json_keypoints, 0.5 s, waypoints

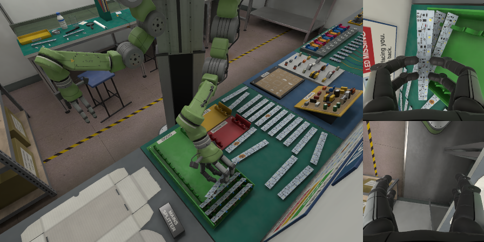R 277 -476 152, 0 0 -100, 67 74 0, 126, tips 18 -74 147, 18 74 147, -18 74 147, -18 -74 147. L 627 100 89, 55 40 -73, -45 -60 -66, 19, tips 18 18 130, 18 -17 130, -18 -17 130, -18 18 130. Base. Camera 914 -38 736, -67 1 -74, 7 100 -4
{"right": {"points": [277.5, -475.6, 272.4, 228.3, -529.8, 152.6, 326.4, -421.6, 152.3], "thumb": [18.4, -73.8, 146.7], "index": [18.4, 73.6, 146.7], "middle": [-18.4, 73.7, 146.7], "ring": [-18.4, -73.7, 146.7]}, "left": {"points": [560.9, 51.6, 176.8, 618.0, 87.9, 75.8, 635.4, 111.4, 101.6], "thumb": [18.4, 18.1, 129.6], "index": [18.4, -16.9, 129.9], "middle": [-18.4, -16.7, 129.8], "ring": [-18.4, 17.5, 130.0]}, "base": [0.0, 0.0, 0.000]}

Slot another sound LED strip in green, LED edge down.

{"right": {"points": [277.5, -475.7, 272.4, 228.3, -529.8, 152.5, 326.4, -421.6, 152.3]}, "left": {"points": [560.8, 27.9, 126.1, 627.0, 75.0, 37.1, 640.1, 84.2, 54.9], "thumb": [18.4, 16.1, 128.4], "index": [18.4, -13.5, 127.6], "middle": [-18.4, -13.3, 128.7], "ring": [-18.4, 12.8, 127.8]}, "base": [-0.1, 0.0, 0.000]}
